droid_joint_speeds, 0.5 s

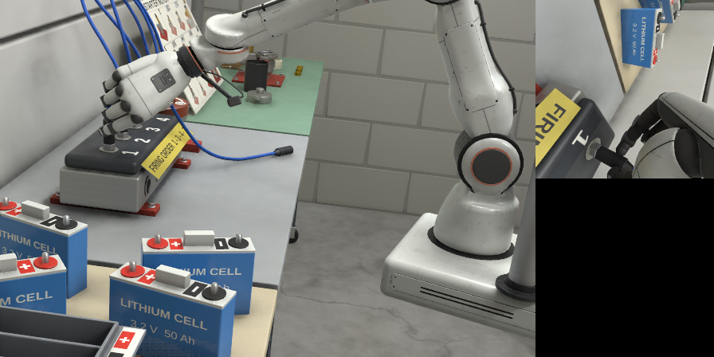R joints -17 17 101 -113 -20 34, 762 244 181, 82 -14 -55, 1 97 -22, 8, tips 24 47 176, 27 89 179, 9 64 89, -14 61 79, -32 60 72. Torso joints 530. Base. Camera -114 1384 592, 39 -86 -34, -89 -44 9

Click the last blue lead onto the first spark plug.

[-0.01, 0.00, 0.00, -0.05, 0.02, 0.04, 0.83, -0.002, -0.020, 0.000, -0.006, 0.023, -0.001, -0.001, -0.003, 0.018, -0.002, -0.006, 0.016, 0.002, -0.007, 0.010, 0.000, 0.000, 0.000, 0.000]
